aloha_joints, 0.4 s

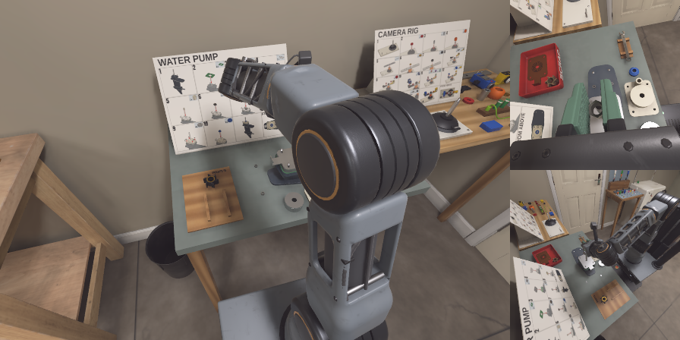R joints -9 11 101 -59 86 -67, 475 -98 243, 1 -87 -50, -100 -1 0, 17. Torso joints 424. Base. Head -14 49. Camera 16 147 590, 64 -16 -75, -25 -97 0
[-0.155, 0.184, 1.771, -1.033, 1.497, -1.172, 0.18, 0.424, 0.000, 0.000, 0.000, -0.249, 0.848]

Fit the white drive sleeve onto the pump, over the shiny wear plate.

[-0.140, 0.192, 1.798, -1.043, 1.467, -1.149, 0.00, 0.424, 0.000, 0.000, 0.000, -0.249, 0.848]
